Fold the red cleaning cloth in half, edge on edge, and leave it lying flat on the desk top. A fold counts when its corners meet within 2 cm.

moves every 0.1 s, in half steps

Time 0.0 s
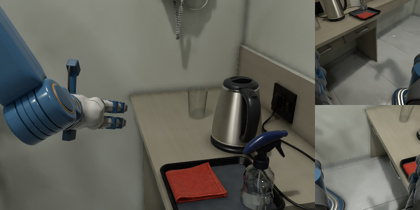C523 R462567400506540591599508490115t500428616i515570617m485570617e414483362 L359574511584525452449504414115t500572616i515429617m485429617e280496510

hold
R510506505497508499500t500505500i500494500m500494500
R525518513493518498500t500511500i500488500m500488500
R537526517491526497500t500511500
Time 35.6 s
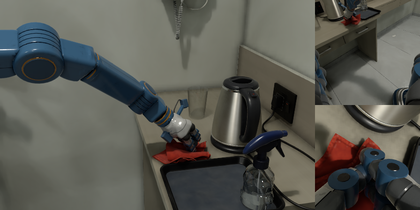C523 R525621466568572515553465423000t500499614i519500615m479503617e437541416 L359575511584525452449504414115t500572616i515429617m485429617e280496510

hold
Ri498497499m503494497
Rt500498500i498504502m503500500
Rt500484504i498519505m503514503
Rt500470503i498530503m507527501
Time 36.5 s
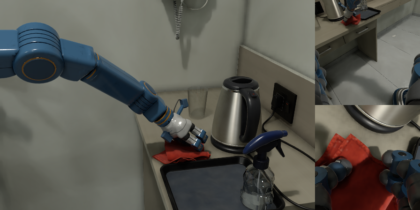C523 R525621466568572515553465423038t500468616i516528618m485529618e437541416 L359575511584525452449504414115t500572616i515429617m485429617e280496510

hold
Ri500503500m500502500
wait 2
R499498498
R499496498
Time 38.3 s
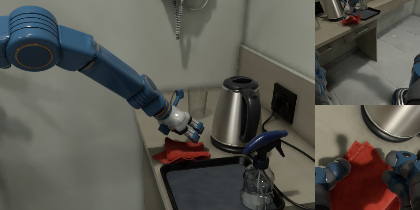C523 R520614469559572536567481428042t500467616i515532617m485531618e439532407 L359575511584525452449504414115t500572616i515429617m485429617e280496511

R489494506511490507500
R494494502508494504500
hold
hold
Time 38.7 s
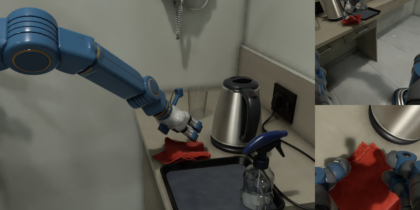C523 R519613469555572543571487431042t500467616i515532617m485531618e440532403 L359575511584525452449504414115t500572616i515429617m485429617e280496511

hold
R499524498497498499500
R499546498497496497500
R501548497497496497500
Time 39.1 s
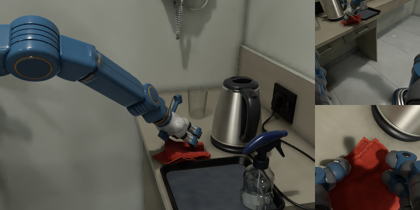C523 R519620469555572543572485433042t500467616i515532617m485531618e440536404 L359575511584525452449504414115t500572616i515429617m485429617e280496510

R501536496497496499500
R499518496
R500504500
R496500514499496498500
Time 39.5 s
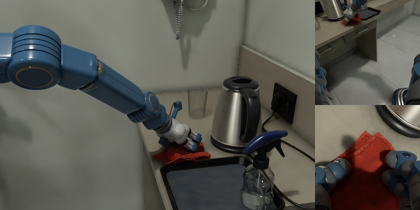C523 R519623469554572543573484434042t500467616i515532617m485531618e440540404 L359574511584525452449504414115t500572616i515429617m485429617e280496510

R492500528501494497500
R491500537501494497500
R490500539501494497500
R488498542503494497500
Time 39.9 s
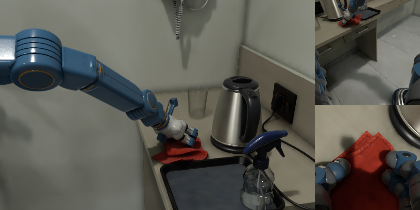C523 R516623477554570547576484437042t500467616i515532617m485531618e439542408 L359575511584525452449504414115t500572616i515429617m485429617e280496510

R489498544503494497500
R490500541501494497500
R488500542501494497500
R490498541503494497500
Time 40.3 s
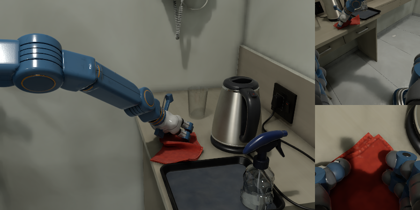C523 R514623487553568551579483441042t500467616i515532617m485531618e438546412 L359574511584525452449504414115t500572616i515429617m485429617e280496510

R490500541503494497500
R488500542503494497500
R488500542504494499500
R488498542504496499500
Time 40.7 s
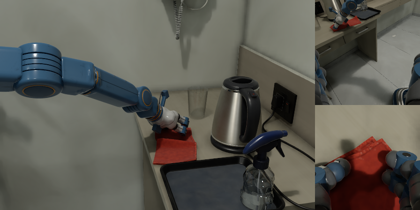C523 R512623496551566555581483444042t500467616i515532617m485531618e436551417 L359575511584525452449504414115t500572616i515429617m485429617e280496510

R490500539503496497500
R490500539503494497500
R491500530501496497500
R495500516
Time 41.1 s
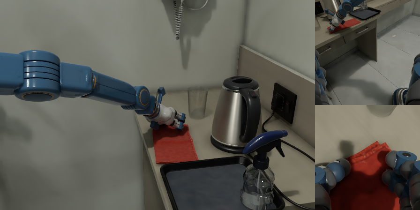C523 R510623504551565557582482446042t500467616i515532617m485531618e433555422 L359575511584525452449504414115t500572616i515429617m485429617e280496510

hold
hold
hold
R497472499
R494444496
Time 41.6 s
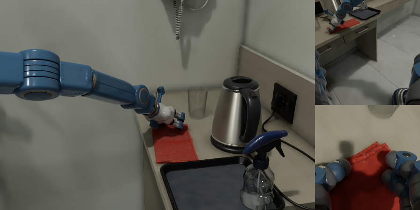C523 R509621504551564557583482446042t500467616i515532617m485531618e434553422 L359575511584525452449504414115t500572616i515429617m485429617e280496510

R491426484501504502500
R486422469499508504500
R482422451498516507500
R478428438499524509500
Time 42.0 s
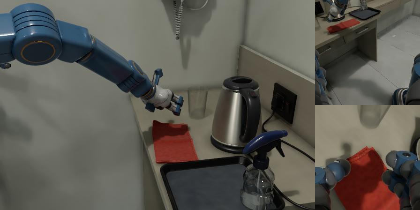C523 R507604498553566553579484441042t500467616i515532617m485531618e436529417 L359575511584525452449504414115t500572616i515429617m485429617e280496511

R477438430499530511500
R476450428498532513500
R478462433498530513500
R480472439499528511500
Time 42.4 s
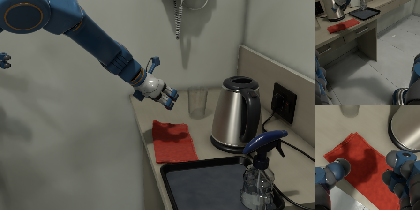C523 R502593483558571540565490424042t500467616i515532617m485531618e435512406 L359575511584525452449504414115t500572616i515429617m485429617e280496511

R483480449499524509500
R487486460499518509500
R493494477499510504500
hold
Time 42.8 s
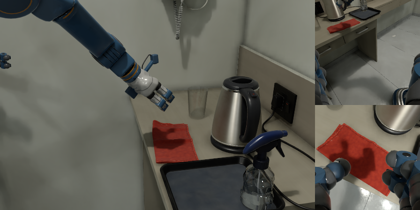C523 R499590474559574532554493416042t500467616i515532617m485531618e434506402 L359574511584525452449504414115t500572616i515429617m485429617e280496511

hold
hold
R497500535505502503500
R493502570510502505500
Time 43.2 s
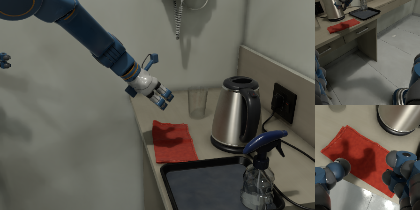C523 R499590479558574533554496416042t500467616i515532617m485531618e434507404 L359574511584525452449504414115t500572616i515429617m485429617e280496510

R490508592515502506500
R490514598517504507500
R490522598515504508500
R489532596515502506500e496568560
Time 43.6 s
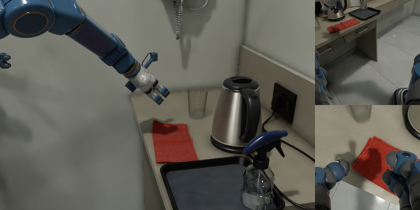C523 R496594501555573540551509415042t500467616i515532617m485531618e434517416 L359574511584525452450504414115t500572616i515429617m485429617e280496510

R491548587515502506500e493578557
R493562574513502506500
R496574546508502504500
R498578520
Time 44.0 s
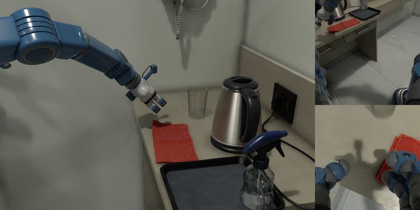C523 R495609514553572544549517415042t500467616i515532617m485531618e432535428 L359575511584525452450504414115t500572616i515429617m485429617e280496510

R497564505
R496546499
R493532498
R491524499
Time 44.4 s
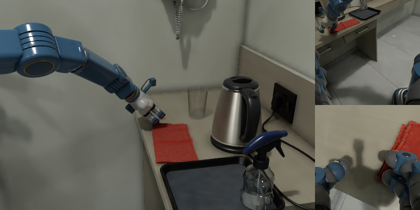C523 R494619515553572545549517415042t500467616i515532617m485531618e430543431 L359574511584525452449504414115t500572616i515429617m485429617e280496510

R494514500
hold
hold
R499472496t500497500i500503500m500503500
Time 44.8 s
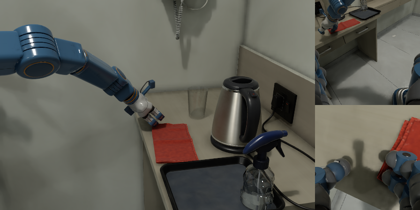C523 R493620515553572545549517415042t500467616i515532617m485531618e430544432 L359575511584525452449504414115t500572616i515429617m485429617e280496510

R496442495t500492500i500508500m500509500
R494420487t500486500i500514500m500514500
R491412478t500483500i500517500m500518500
R492410463497502497500t500481500i500520500m500520500
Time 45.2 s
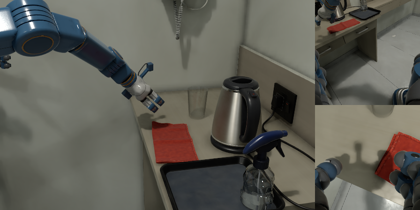C523 R492602511554572544549516414069t500453616i515545618m485545618e432529426 L359575511584525452449504414115t500572616i515429617m485429617e280496510

R493414447494504496500t500482500i500519500m500520500
R494422435492506494500t500480500i500519500m500520499
R495430426490508495500t500484500i500517499m500516499e497426444
R497440419488508495500
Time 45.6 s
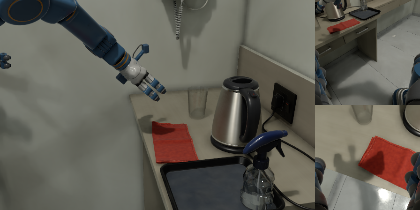C523 R491585496559572537546508411112t500432617i515566618m485566618e432511415 L359575511584525452449504414115t500572616i515429617m485429617e280496510

R499448412487508494500m500506499
R499456412487508494500t500498499
R499466418488508495500i500501500
R501476430489506497500
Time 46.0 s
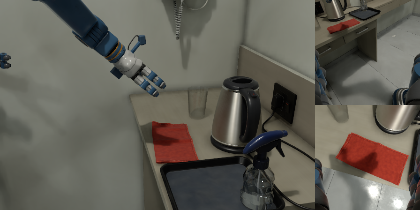C523 R490576478564572527541498409115t500429616i515571617m485570617e429497404 L359574511584525452449504414115t500572616i515429617m485429617e280496510

R500484448491504497500
R499492471
hold
hold
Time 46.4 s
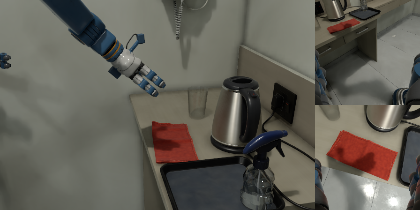C523 R490575473565572524540495408115t500429616i515571617m485570617e427493401 L359575511584525452449504414115t500572616i515429617m485429617e280496510

hold
R499498498
hold
hold
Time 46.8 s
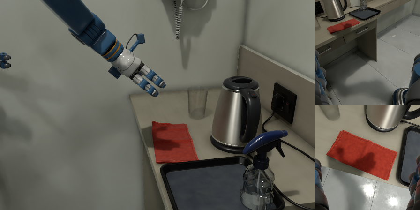C523 R490575472565572524540495408115t500429616i515571617m485570617e427493401 L359574511584525452449504414115t500572616i515429617m485429617e280496510

R500500500
hold
hold
hold
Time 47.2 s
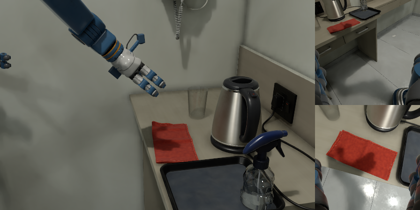C523 R490575473565572524540495408115t500429616i515571617m485570617e427493401 L359574511584525452449504414115t500572616i515429617m485429617e280496510

done
